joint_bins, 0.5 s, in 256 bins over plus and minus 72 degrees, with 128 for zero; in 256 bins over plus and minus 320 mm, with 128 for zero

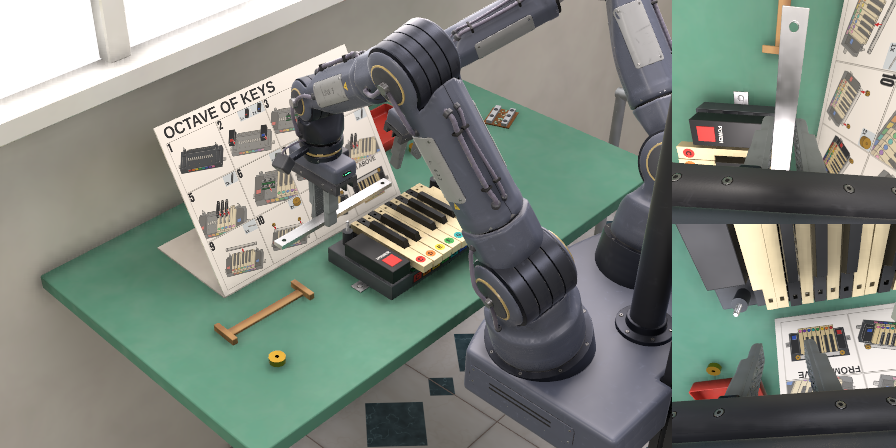R joints -3 43 36 98 -61 60 -108, 496 -33 112, 27 -2 -96, 7 100 0, 40. L joints -11 26 -8 100 -19 57 104, 460 204 123, 0 -1 -100, 100 -2 0, 19. Torso joints 469. Base. Camera -578 1160 1132, 59 -56 -59, -70 -72 -2

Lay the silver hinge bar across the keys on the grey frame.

148 140 127 93 143 144 86 92 106 145 136 119 126 130 160 22 128 128 128 128
